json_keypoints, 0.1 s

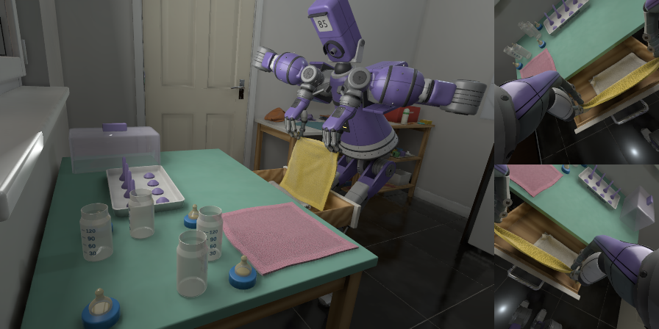R 368 94 923, -32 0 -95, 95 1 -32, 1, tips 17 42 123, 21 58 126, 3 56 126, -13 51 122. L 366 287 923, -32 0 -95, -95 -1 32, 0, tips 17 -43 123, 25 -59 126, 4 -56 125, -12 -51 122. Base. Camera 1076 985 1142, -46 -84 -30, -89 46 7
{"right": {"points": [406.1, 94.8, 1037.1, 358.1, 94.1, 926.6, 377.6, 94.3, 920.1], "thumb": [17.1, 41.8, 123.1], "index": [21.3, 58.2, 125.8], "middle": [2.9, 56.4, 125.5], "ring": [-12.6, 51.0, 121.7]}, "left": {"points": [404.0, 287.4, 1037.1, 356.6, 287.0, 926.4, 375.6, 287.2, 920.1], "thumb": [17.4, -42.5, 122.8], "index": [24.6, -58.5, 125.8], "middle": [4.1, -56.1, 125.1], "ring": [-12.5, -51.4, 121.6]}, "base": [0.0, 0.0, 0.000]}

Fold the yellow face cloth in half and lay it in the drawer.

{"right": {"points": [404.0, 95.8, 1029.5, 351.7, 95.8, 921.0, 370.4, 96.0, 913.8], "thumb": [18.8, 67.8, 109.8], "index": [19.6, 38.7, 117.8], "middle": [4.4, 47.3, 121.2], "ring": [-12.6, 50.9, 121.7]}, "left": {"points": [401.9, 288.6, 1029.8, 350.0, 287.8, 921.2, 368.7, 287.9, 914.1], "thumb": [19.4, -68.4, 109.8], "index": [20.3, -39.7, 117.8], "middle": [4.9, -48.3, 121.1], "ring": [-12.5, -51.3, 121.6]}, "base": [0.2, 0.0, 0.000]}
